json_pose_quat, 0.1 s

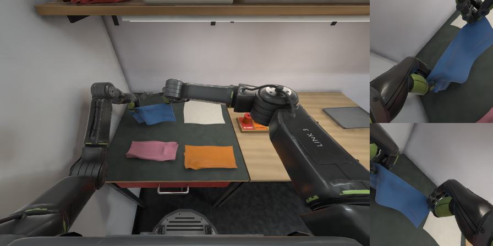R 613 84 978, 17 4 -98, 96 23 18, 0, tips 16 47 121, 21 56 125, 4 55 125, -12 52 121, -27 53 109. L 607 260 933, 1 0 -100, -97 25 -1, 0, tips 16 -42 123, 21 -57 125, 4 -56 125, -13 -51 122, -28 -53 109. Base. Head 0 49. Camera 103 2 1414, 66 0 -75, 0 -100 0
{"right": {"position": [0.613, 0.084, 0.978], "rotation": [0.056, 0.616, 0.783, 0.070], "gripper": 0.000, "thumb": [0.016, 0.047, 0.121], "index": [0.021, 0.056, 0.125], "middle": [0.004, 0.055, 0.125], "ring": [-0.012, 0.052, 0.121], "little": [-0.027, 0.053, 0.109]}, "left": {"position": [0.607, 0.260, 0.933], "rotation": [0.002, -0.613, 0.790, -0.003], "gripper": 0.000, "thumb": [0.016, -0.042, 0.123], "index": [0.021, -0.057, 0.125], "middle": [0.004, -0.056, 0.125], "ring": [-0.013, -0.051, 0.122], "little": [-0.028, -0.053, 0.109]}, "base": [0.000, 0.000, 0.000], "head": [-0.001, 0.850]}

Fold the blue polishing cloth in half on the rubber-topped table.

{"right": {"position": [0.613, 0.085, 0.984], "rotation": [0.046, 0.617, 0.783, 0.062], "thumb": [0.017, 0.052, 0.119], "index": [0.020, 0.050, 0.123], "middle": [0.005, 0.052, 0.124]}, "left": {"position": [0.608, 0.262, 0.947], "rotation": [0.012, -0.613, 0.790, -0.018], "thumb": [0.016, -0.051, 0.119], "index": [0.021, -0.049, 0.123], "middle": [0.004, -0.053, 0.124]}}
